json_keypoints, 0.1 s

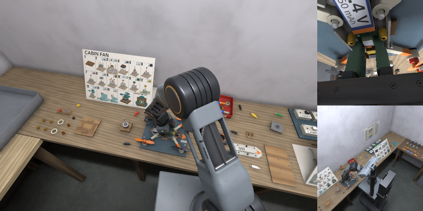R 401 172 36, -3 -39 -92, 100 -7 0, 19. Base. Head 8 52. Camera 14 177 748, 61 9 -79, 14 -99 0
{"arm": {"points": [404.4, 219.2, 146.1, 381.8, 173.9, 35.5, 420.4, 171.1, 35.6]}, "base": [0.0, 0.0, 0.000], "head": [0.141, 0.908]}

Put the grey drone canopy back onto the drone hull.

{"arm": {"points": [404.8, 217.2, 169.7, 362.2, 174.4, 58.8, 440.6, 167.7, 59.1]}}
